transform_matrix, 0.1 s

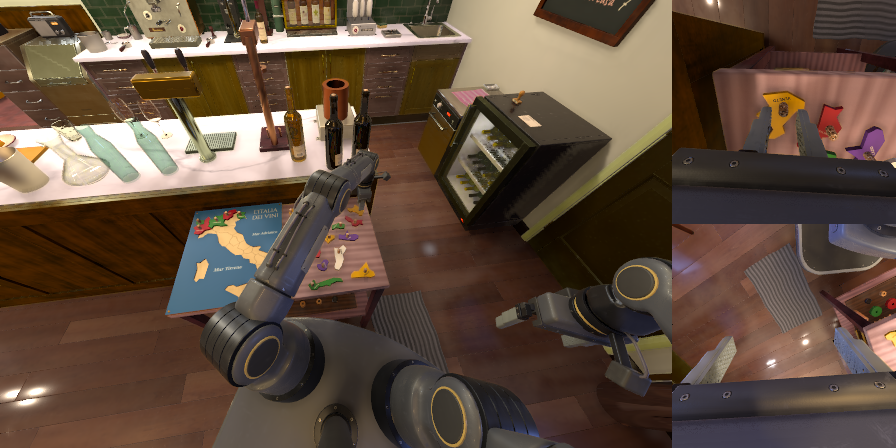R 236 -331 287, 0 0 -100, 0 100 0, 110. L 672 94 47, 0 0 -100, -94 -35 0, 27. Base. Camera 43 19 766, 56 16 -81, 28 -96 0
right matrix: -1.000 0.000 -0.002 0.236 0.000 1.000 0.000 -0.331 0.002 0.000 -1.000 0.287; gripper: 0.110
left matrix: 0.351 -0.936 -0.002 0.672 -0.936 -0.351 0.001 0.094 -0.002 0.001 -1.000 0.047; gripper: 0.027
base: 0.000 0.000 0.000

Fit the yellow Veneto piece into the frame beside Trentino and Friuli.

left matrix: 0.351 -0.937 -0.003 0.672 -0.937 -0.351 0.002 0.095 -0.002 0.002 -1.000 0.037
